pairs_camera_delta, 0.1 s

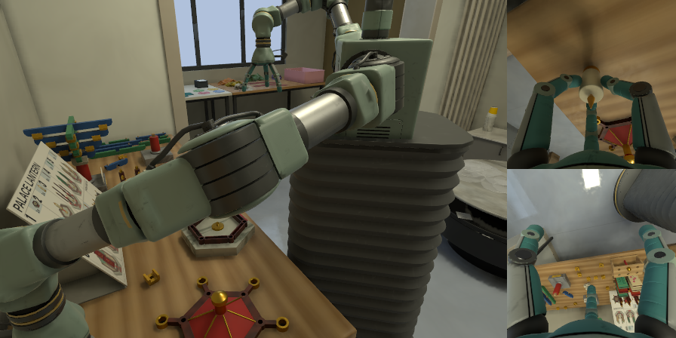R 41 -333 1180, 2 91 41, -22 41 -89, 142, tips 0 -82 147, 71 41 147, -71 41 147. L -278 325 445, 2 91 41, -60 -32 73, 33, tips 0 24 147, 22 -13 147, -21 -12 147. Base. Camera 532, -2 -91 -41

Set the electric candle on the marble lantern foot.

R: position x=+0 y=+0 z=+0 rotation rx=+0.0 ry=+0.0 rz=+0.1 | L: position x=+2 y=-28 z=-8 rotation rx=+0.0 ry=-1.8 rz=-0.9 grip=-18 thumb thumb_x=+0 thumb_y=-16 thumb_z=-8 index index_x=-21 index_y=+12 index_z=-13 middle middle_x=+21 middle_y=+12 middle_z=-13 | base forward=+0 left=+0 turn_left=+0.0
